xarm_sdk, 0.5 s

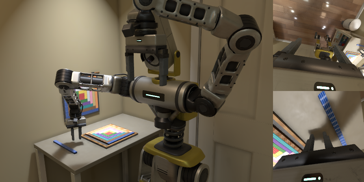R 157 -562 48, 4 -1 -100, 94 -33 4, 30. L 359 184 510, 0 0 -100, 0 -100 0, 110. Base. Camera 851 624 628, -70 -68 -22, -69 72 -3
right.set_servo_cartesian([157.3, -562.3, 47.9, 177.7, 0.0, 70.8])
right.set_gripper_position(229)
left.set_servo_cartesian([358.8, 183.9, 510.4, 180.0, 0.0, 0.0])
left.set_gripper_position(850)
base.move(0.0, 0.0, 0.0)

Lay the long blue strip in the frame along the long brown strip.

right.set_servo_cartesian([224.6, -605.9, 36.8, 180.0, 0.3, 90.2])
left.set_servo_cartesian([358.9, 183.7, 510.3, 180.0, 0.0, 0.0])
